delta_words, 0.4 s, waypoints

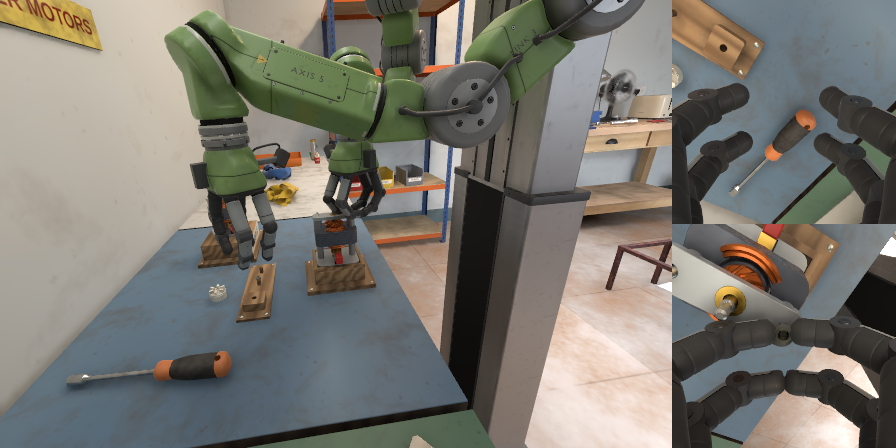R 27 213 570, 0 100 0, 80 0 60, 6, tips 18 -11 130, 18 11 130, -18 7 130, -18 -7 130. L -146 194 405, 0 100 0, 63 0 -77, 45, tips 18 30 146, 18 -31 147, -18 -30 146, -18 30 147. Base. Camera 1174, -2 37 93, 100 6 0

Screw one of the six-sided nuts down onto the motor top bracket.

R right 5 down 1 away 7 ccw 30 open 10t500495500i500505500m500505500r500495500 L right 0 close 1t500499500i500501500m500501500r500500500 B500500500
